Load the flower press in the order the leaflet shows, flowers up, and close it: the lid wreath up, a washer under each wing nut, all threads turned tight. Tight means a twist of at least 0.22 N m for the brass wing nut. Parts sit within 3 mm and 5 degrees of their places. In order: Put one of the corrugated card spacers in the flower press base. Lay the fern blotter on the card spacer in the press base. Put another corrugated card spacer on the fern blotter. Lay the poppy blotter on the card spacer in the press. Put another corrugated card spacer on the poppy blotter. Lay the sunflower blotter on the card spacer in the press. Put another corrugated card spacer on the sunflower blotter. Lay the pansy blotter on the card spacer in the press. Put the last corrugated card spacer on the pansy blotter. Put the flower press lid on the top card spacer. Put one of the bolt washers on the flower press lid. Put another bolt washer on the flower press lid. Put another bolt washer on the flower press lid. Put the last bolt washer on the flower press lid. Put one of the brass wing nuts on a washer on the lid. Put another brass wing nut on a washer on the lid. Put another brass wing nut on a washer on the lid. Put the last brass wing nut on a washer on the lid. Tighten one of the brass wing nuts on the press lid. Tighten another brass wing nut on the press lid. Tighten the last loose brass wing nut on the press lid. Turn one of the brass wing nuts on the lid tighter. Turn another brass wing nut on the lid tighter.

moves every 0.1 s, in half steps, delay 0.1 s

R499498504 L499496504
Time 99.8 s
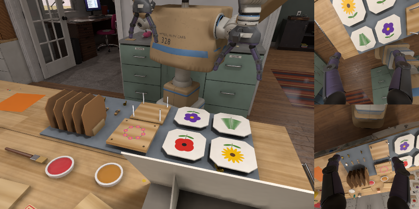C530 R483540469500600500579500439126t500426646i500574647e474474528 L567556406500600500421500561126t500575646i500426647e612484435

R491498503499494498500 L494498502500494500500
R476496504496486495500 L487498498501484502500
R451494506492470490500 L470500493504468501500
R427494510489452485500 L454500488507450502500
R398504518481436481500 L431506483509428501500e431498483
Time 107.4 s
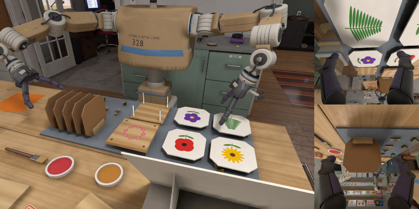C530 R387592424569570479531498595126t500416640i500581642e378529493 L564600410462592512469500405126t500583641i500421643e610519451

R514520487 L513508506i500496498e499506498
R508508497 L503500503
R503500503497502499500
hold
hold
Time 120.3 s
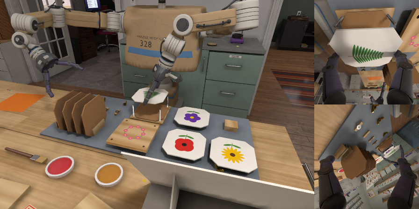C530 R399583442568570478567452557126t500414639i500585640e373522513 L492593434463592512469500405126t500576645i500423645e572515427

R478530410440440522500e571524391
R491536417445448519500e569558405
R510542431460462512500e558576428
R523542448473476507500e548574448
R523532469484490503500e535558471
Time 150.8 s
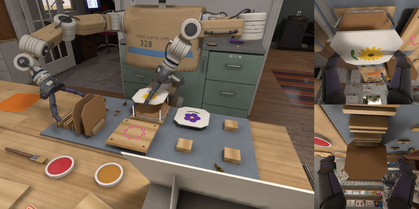C530 R418596411570568478531500595126t500415639i500585640e395531483 L493593434455588514470500405126t500577645i500424645e579523426

R521510499 L504518505500500506500
R534520495 L504532505
R541526490 L503540501499500504500
R541528490 L503544501
R538524493t500504503i500495503 L503544501
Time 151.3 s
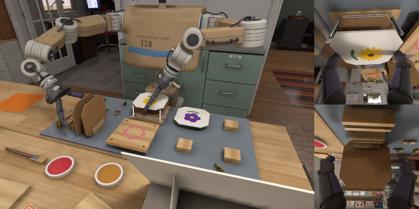C530 R425601409570568478530500595126t500415639i500585640e397534482 L494601434453587514469499405126t500577645i500424645e580528426

R525516498t500510507i500489507 L501536502
R513506502t500510506 L501526504t500494502i500506503
R505500503t500510504i500489504 L501512504t500498501i500502501
R501498504501500502500t500501500i500497501 L503502501t500501499i500499499
Rt500503501i500492503 Lt500504498i500498498
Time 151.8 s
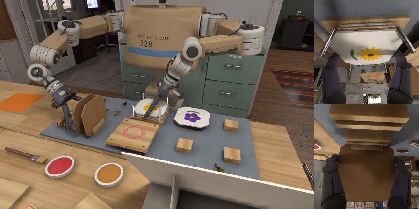C530 R430604408570568478531500595126t500423644i500577645e399537480 L494608435452587514470499405126t500577645i500423645e580534426

Lt500506497i500496497
Rt500505502i500491504 Lt500510493i500491494
Rt500506503i500490504 Lt500507495i500494496
Lt500503497i500496498
hold
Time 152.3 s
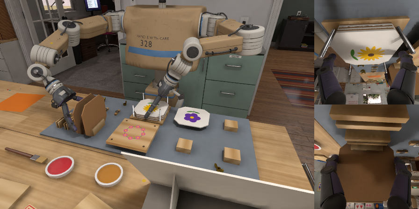C530 R429604408569569478530500595126t500423644i500577645e399537480 L494608434452587514470499405126t500586639i500416640e580534426

Lt500499501
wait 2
L501496502
L501488502
R504496505 L501478502
R504492505 L504460501
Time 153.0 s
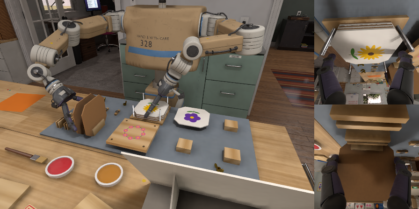C530 R429604408569569478531500595126t500423645i500577645e399537480 L494607434452587514470499405126t500586640i500415640e580534426

R503486503 L512444498
R501468504 L533440491501500496500
R500454506 L556446483500500494500
R500456506 L579466477500500494500
R504468507 L597484469497500492500e570478521
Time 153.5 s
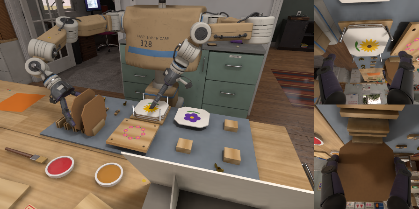C530 R429598408569569478531500595126t500423645i500576645e398533481 L502594431454588513470499405126t500586640i500415640e586525427

R504468513502502499500 L609494465497502491500
R505464526506506498500 L609500465499502490500
R507456546510510499500 L601510468499500490500
R510448562516516499500 L593520470499500492500
R519452568528524495500 L575528477
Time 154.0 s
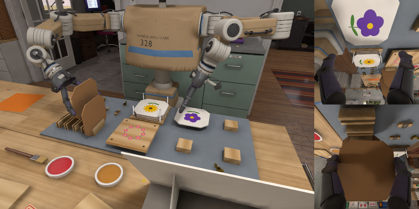C530 R430588414568570477536495593126t500423645i500576645e390527487 L530595422461591512470500405126t500586640i500415640e606523434

R527462567537534490500 L557532483
R541472558548546486500 L539526489
R551478552557556481500 L521516495
R558482548563562479500
R560484545564566478500 L503500501499500498500
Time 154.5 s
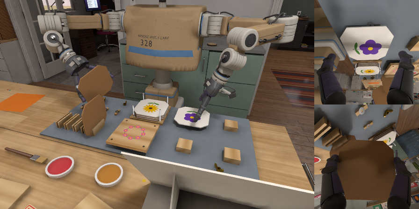C530 R440580429567571478566457562126t500423645i500576645e379528499 L541602418462592512469500405126t500586640i500415640e613526438

R562484545566568478500
R562486545566566478500
R558488540564566476500
R556490534564566478500
R551496525564566478500t500507502i500492503
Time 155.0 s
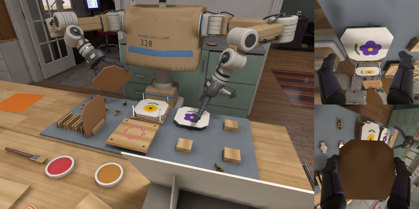C530 R454578439567571479571430490126t500423645i500576645e378534501 L541602418463592512469500405126t500586640i500415640e613526438

R548504516565568480500e516514478
R540512505563568481500e518512477 Le497496499
R539516502563566481500
R537518498563568481500
R537520496560566484500
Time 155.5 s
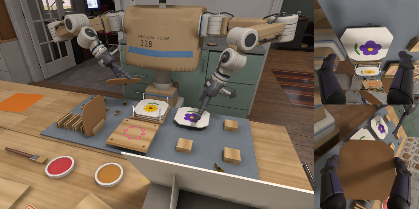C530 R467580442566572480524454414126t500423645i500577645e382538495 L541602418463592512469500405126t500586640i500415640e613526438

R542526494555562488500
R550532492547554490500
R549536490537540496500
R545536489525530500500
R532528494515518501500
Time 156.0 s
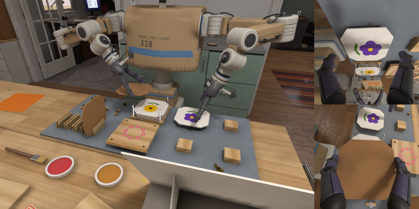C530 R479589439563576481476495403126t500423645i500577645e392544486 L542602418463592512469500405126t500586640i500415640e613526438

R518516498507510502500
R506504500
hold
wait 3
R496496501 L497496503
L495496504
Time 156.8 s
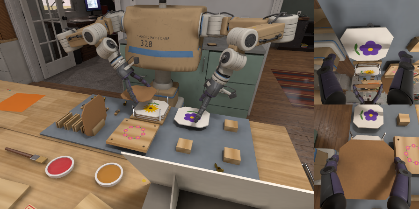C530 R483593438560577481470500405126t500423645i500577645e397546483 L542602418463592512469500405126t500586640i500415640e613526438

R496498501
hold
hold
hold
R510500499 L497506503
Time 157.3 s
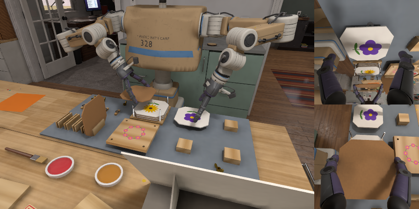C530 R482593438560577481470500405126t500423645i500577645e397545483 L541602418463592512469500405126t500586640i500415640e613526438

R523502494 L491516505
R543508490501502502500 L487530504
R552510486 L483536506t500493504i500506504
R552510486 L485534507498500501500t500487507i500512507
R539508489 L489522506t500487506i500513506
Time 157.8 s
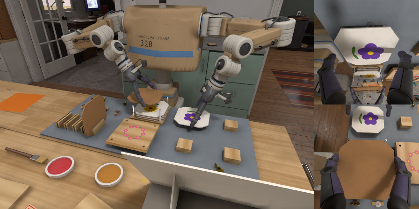C530 R492595435560578481469500405126t500423645i500577645e404546478 L538609419463592513469501405126t500583641i500417642e611529436

R521510495e521498489 L493508504t500496502i500502501
R508514499 Li500506502
R501526502 Lt500499500i500509503
R499540504 L499498503t500497501i500510504
R499542503 Lt500495502i500509504
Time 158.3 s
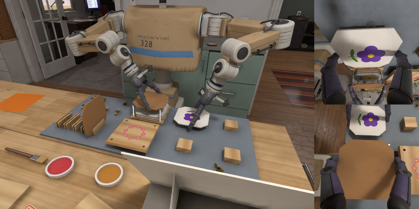C530 R496601433560578481469500405126t500423645i500577645e409548476 L537611419463592512469500405126t500578644i500424645e610530435

R499536503t500505502i500494502 Lt500494503
R499522503t500502501i500498501 Lt500490504i500512504
R499506503t500499500i500501500 Lt500491504
Rt500497498i500503498 L499488503
Rt500495497i500504497 L497476503
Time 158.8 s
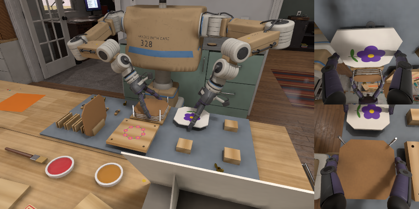C530 R496607433560578481469500405126t500423644i500578644e410553477 L537611419462592512469500405126t500577645i500424645e610530435

R499494503t500489493i500509493 L491452505
R497486503t500493495i500506496 L484434508
R497466505t500496498 L470428512
R494448506498498501500t500501500 L454436520
R480432509494492500500t500501501i500499501 L432452525e451470479
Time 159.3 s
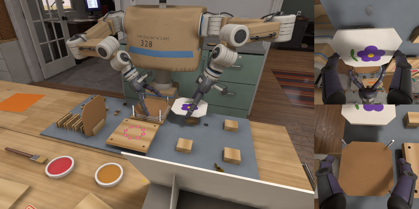C530 R496603434560578480469500405126t500413639i500586639e409552477 L533597421462592511469499405126t500577645i500424645e609525435

R460424513487486498500 L417470530
R434428522480476496500e431464534 L406486534
R417438528472468497500 L400494536
R407452530463458502500 L398498537
R405466524456452507500 L407500536
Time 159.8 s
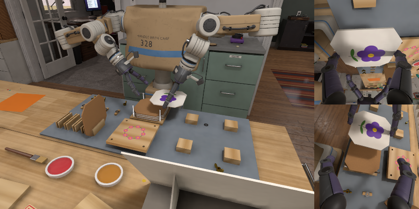C530 R481586438565573478487482402126t500414639i500585640e395543484 L510592429463592512469500405126t500576645i500424645e591520429

R406474515447442512500 L420500531
R410484509440434516500 L440498522
R411490507435428520500 L465498514
R415494505434430522500 L484498508
R417494505434430522500
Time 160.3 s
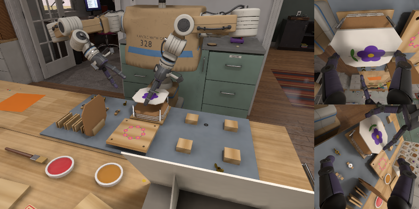C530 R457581441568570478542439433126t500414639i500585640e379539500 L493593434463592512469500405126t500577645i500424645e573520426

R415492504432428523500 L501496502
R418494500434430522500
R422496493434430524500e492470515
R430502475432430525500e502472493
R441506457432428523500e514470468
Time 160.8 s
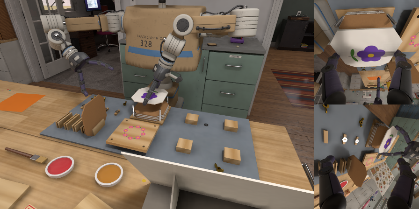C530 R434581440568570478574434516126t500414639i500585640e373533509 L492593435463592512469500405126t500577645i500424645e572520426

R455514435434430522500
R464520419434432524500
R476526415436436524500
R486532414441442520500
R504538425452456514500
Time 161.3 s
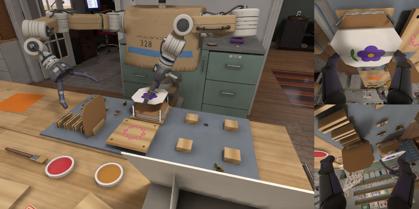C530 R423586421568570479549477584126t500414639i500585640e383526495 L493593434463592512469500405126t500577645i500424645e572520426

R519540437465470510500
R526536457479484505500
R526526476490494501500
R518516492496498499500
hold
